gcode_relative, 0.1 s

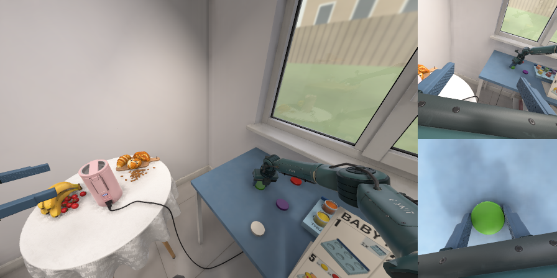R 592 -394 775, 26 -5 -96, -24 -97 -1, 54. L 417 322 1135, 62 -76 -19, -78 -63 -1, 110. Base. Camera 118 -16 1388, 84 -16 -51, -18 -98 0

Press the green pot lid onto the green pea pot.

T1 G91 G1 X-1.3 Y-1.2 Z10.0 A0.0 B0.0 C-0.5 S44.7
